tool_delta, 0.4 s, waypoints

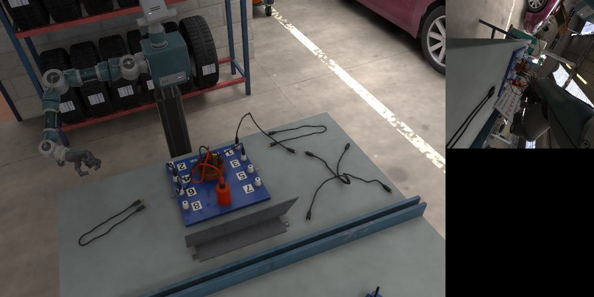R -675 1172 1163, 55 31 -77, 81 4 59, 14, tips 18 26 106, 17 67 107, 7 44 74, -10 40 66, -22 39 60. Base. Camera 1283, -6 68 73, 100 9 0

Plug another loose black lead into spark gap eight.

R478512524544514521501t499500500i500500500m500500500r500499499l500500500 B500500500
